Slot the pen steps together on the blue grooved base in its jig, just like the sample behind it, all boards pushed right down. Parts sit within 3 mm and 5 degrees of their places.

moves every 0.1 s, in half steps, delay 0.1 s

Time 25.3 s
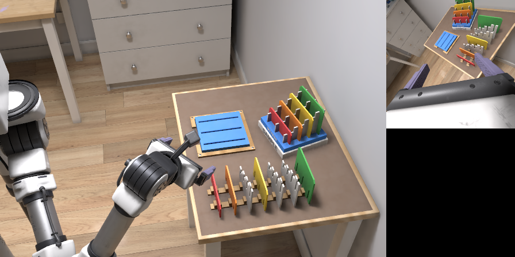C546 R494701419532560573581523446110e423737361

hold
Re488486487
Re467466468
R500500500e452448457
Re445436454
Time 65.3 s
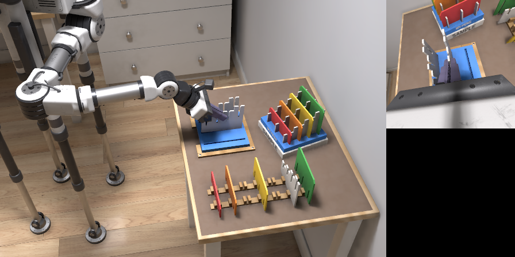C546 R517754502572568510514500401003e386710482

R496512499501500492500
R496512499500500494500
R498508499
R498506499501500498500
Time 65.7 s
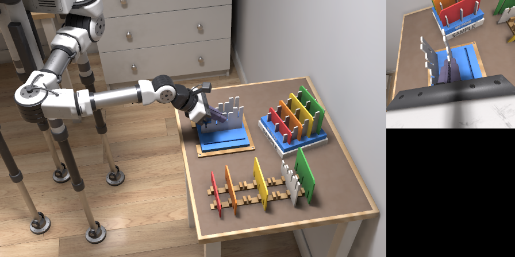C546 R517756502575565510514500401003e384713483

hold
hold
hold
R500502500500500500525
hold
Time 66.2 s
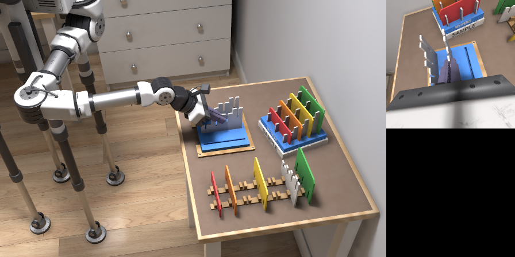C546 R516756502576565511514500401003e383714483

hold
hold
hold
R500498500
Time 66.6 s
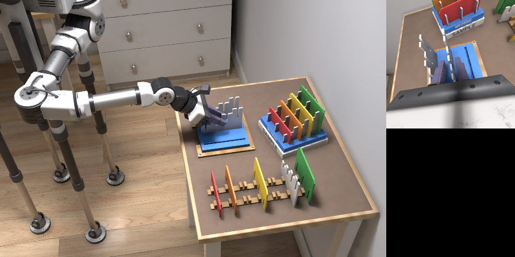C546 R516757502576565511514500401028e383714483

hold
R500490500
R500480500
R504456495499502502500
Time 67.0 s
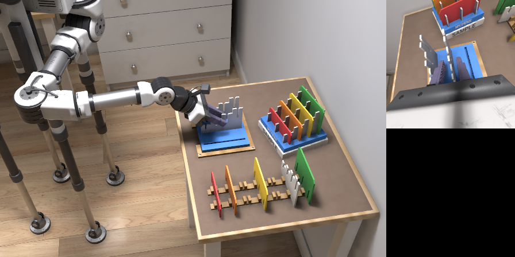C546 R516755502576565511514500401028e383713483

R511438489499508502500
R524438475500518500500
R536452460501526498500
R548472445498534499500
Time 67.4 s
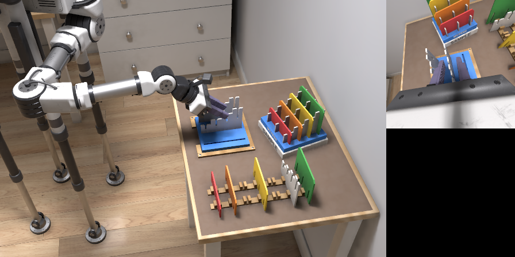C546 R520744498576565504505500400028e387706482

R553488439498538499500
R555496437499540497500e563498491
R555498437499540497500e567502493
R553500439498540499500e568498495
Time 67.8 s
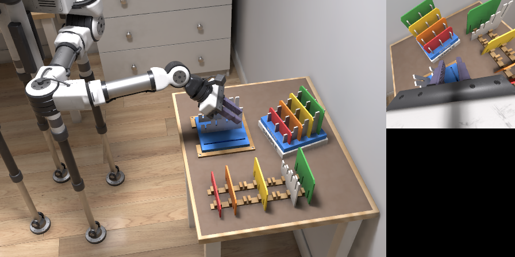C546 R530741486575564483479499402028e400705480

R553502439500542500500
R553502439500542500500
R553496437498540499500
R551500438498540499500
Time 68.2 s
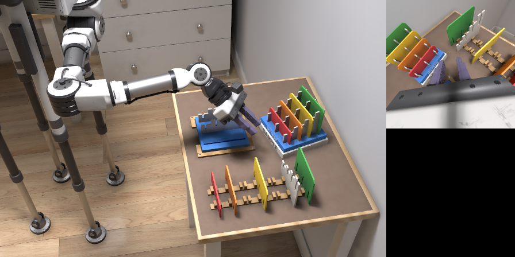C546 R541741473567564463452499412028e415705480

R551502438498540499500
R550502440498542499500
R548502439498542499500
R548502441498540499500
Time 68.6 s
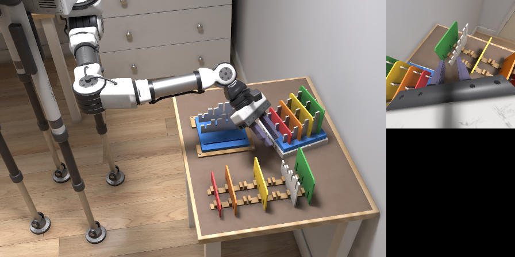C546 R551741460554564445429498430028e433705484

R544504444498540499500
R534502455498540499500
R520502469500540500500
R506502483500540500500
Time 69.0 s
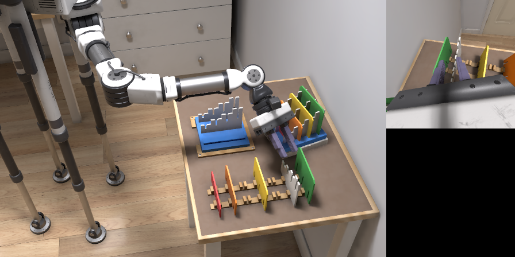C546 R559741450536563431412498452028e450705491

R496502492498540499500
R493502497498538499500
R494500498498532499500
R496500499499522502500
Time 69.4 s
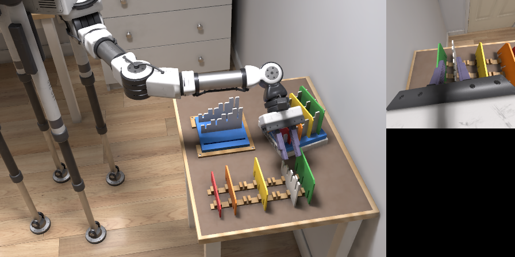C546 R559741448516563424402499478028e460705497

R498500499499512502500
R498500499500506500500
hold
hold
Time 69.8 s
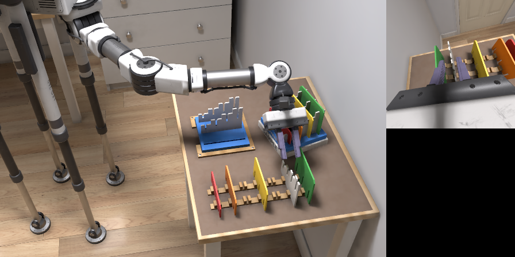C546 R558741448510562422401498486028e463705499

hold
R500514496
R501530492
R501544485
R503548486
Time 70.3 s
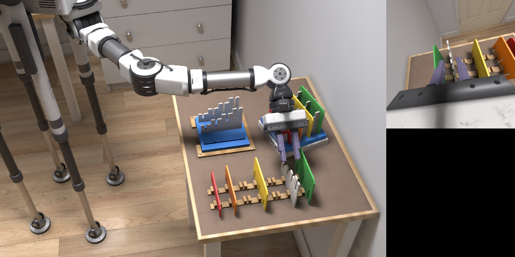C546 R558745447510562422401498486028e463708499

R501550485
R500546487
R500532489
R502518494
